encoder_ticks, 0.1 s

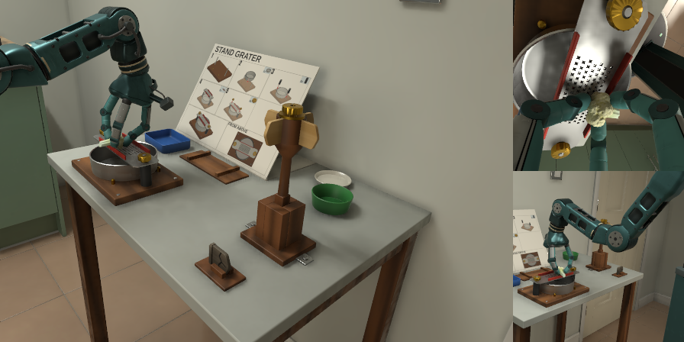R joints -31 25 86 -3 -92 -167, 433 222 98, -35 -8 -93, -89 -28 36, 25, tips 0 -18 152, 19 11 152, -18 11 153. Torso joints 718. Base. Camera 456 -630 411, 31 85 -42, 95 -31 7
1700,2330,3030,2018,997,153,25,0,-18,152,19,11,152,-18,11,153,718,0,0,2048

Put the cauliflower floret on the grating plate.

1700,2329,3031,2018,998,153,10,0,-14,151,14,6,149,-14,7,151,718,0,0,2048
